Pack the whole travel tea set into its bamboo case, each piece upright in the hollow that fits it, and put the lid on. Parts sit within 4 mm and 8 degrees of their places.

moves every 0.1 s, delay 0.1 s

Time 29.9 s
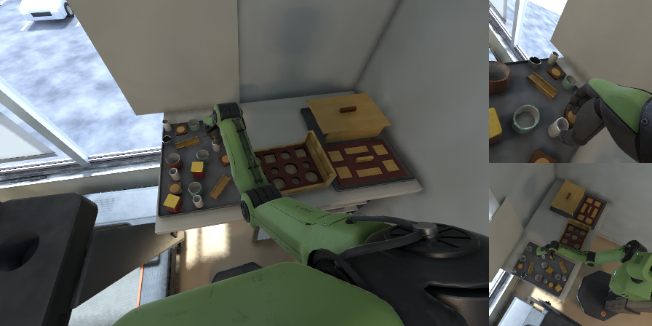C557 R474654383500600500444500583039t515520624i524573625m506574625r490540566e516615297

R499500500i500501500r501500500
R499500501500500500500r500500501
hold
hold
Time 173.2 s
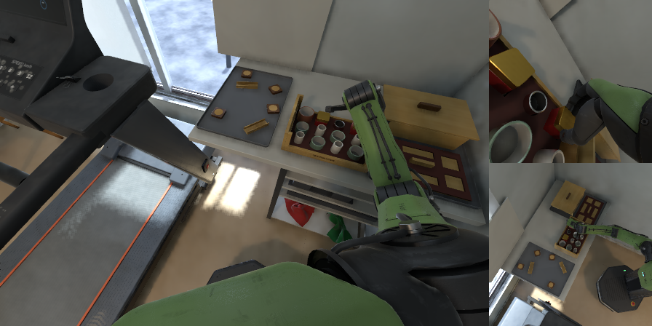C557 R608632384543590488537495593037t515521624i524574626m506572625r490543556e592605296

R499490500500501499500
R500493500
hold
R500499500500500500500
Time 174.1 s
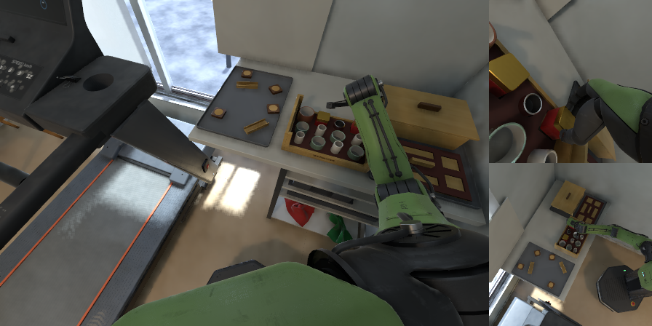C557 R608629384543589488538495593037t515521624i524575626m506572625r490543556e592605297

R503504500
R502505500
R499504500
R498506500500500501500
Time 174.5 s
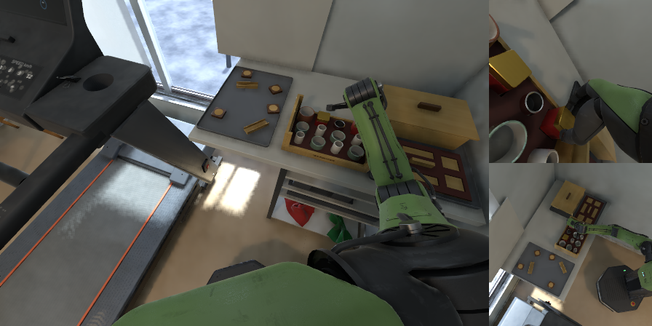C557 R609630384544589488536494593037t515521624i524575626m506572625r490543556e592605296

R499507500
R500505499
hold
hold
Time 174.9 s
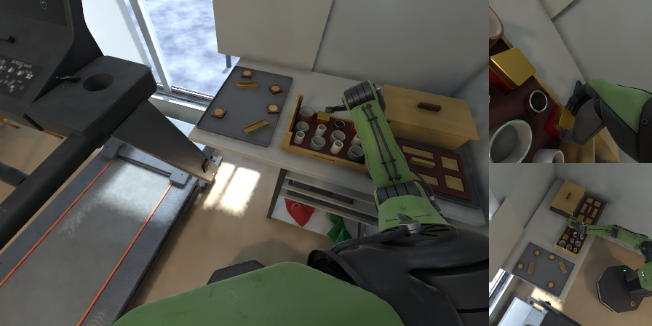C557 R609632384543589488536495593037t515521624i524575626m506572625r490543556e592606296

hold
R499501500t501509499i499494499m500497500
Rt501500500i500500501m500499500
R499500500t500499500i500502500m500502500
R499498501t500498500i500502500m500503500
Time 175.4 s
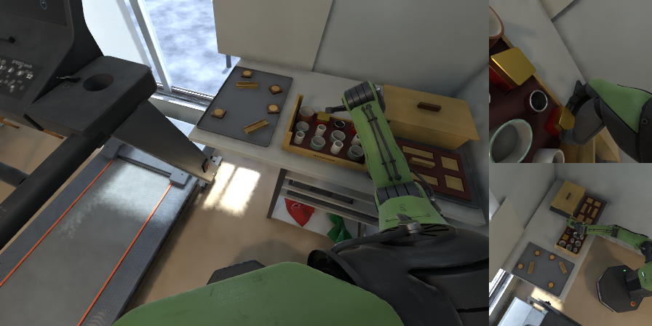C557 R609632384543589489536494593039t515520625i524576626m506572626r490543556e592606296

R495488502500499500500t500497500i500503499m500505500
R488477502500498499500t500496500i500503500
R472473504500494501500i500501500m500503500r500499503
R456476506500489502500t500506500i499495500m500495500r500497510
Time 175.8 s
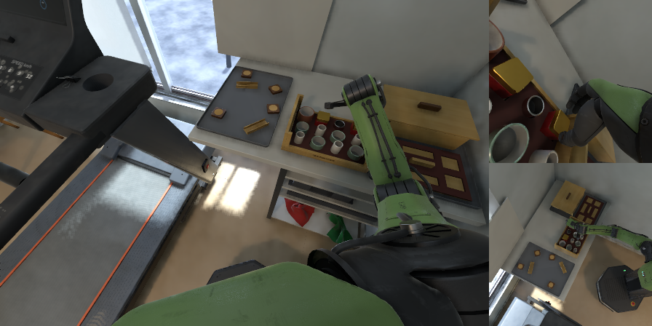C557 R605626384544589489534494594047t515516625i524579626m506577626r490543556e592605297

R442483509499484503500t500513500i499487500m500488500
R436489510499482504500i500487500
R432492510499480504500t500505499i500497499m500497499r500500501
R431493510499480505500t500502500i500497500m500498500
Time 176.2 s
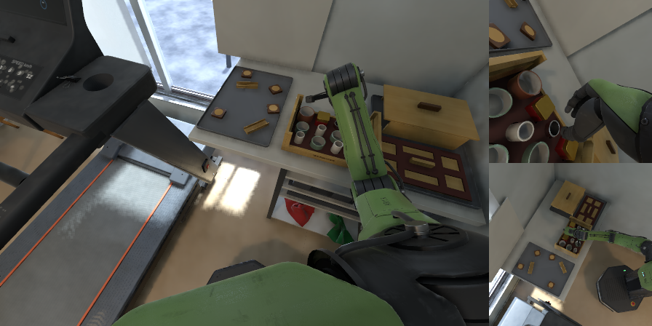C557 R581620388541591499512496599024t515527625i524567626m506566626r490540566e581608302

R431493510498481505500t500503499i500496499m500497499
R431493510498481505500t501510497i499492498m500493498r500501498
R431493510498481505500t500502500i500498500m500499500r500500501
R431494510497482505500t500497501i500502501m500502501r500500501
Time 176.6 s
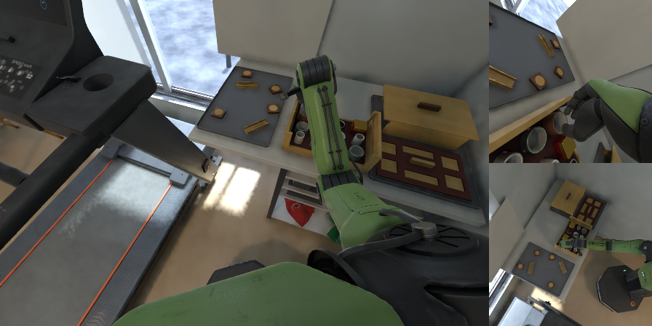C557 R552617392534594507483499599013t515534623i523562624m506562624r490541565e562612307

R431494509497482504500
R431494509497481504500
R432494508498481503500
R435496508499482502500
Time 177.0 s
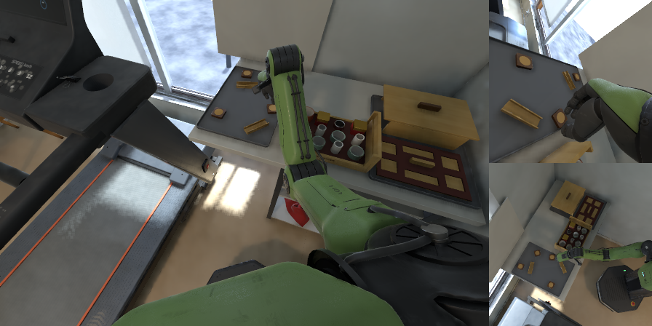C557 R523614396527596511457502590020t515529624i523564625m506565625r490540566e542609312

R446502506500485502500
R461507504500489501500
R479506502
R492502500500498500500
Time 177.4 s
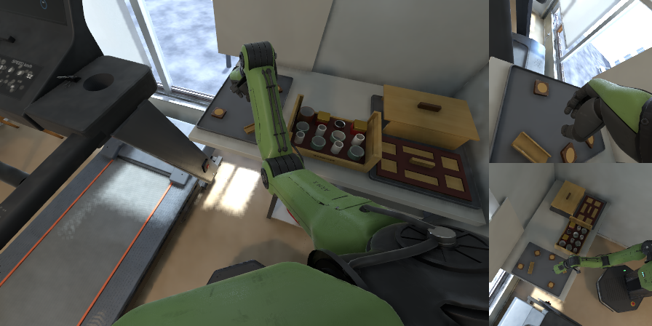C557 R504616398523596515440502580021t515529624i524564625m506565625r490540566e528605314

hold
hold
B500500499
B502500492
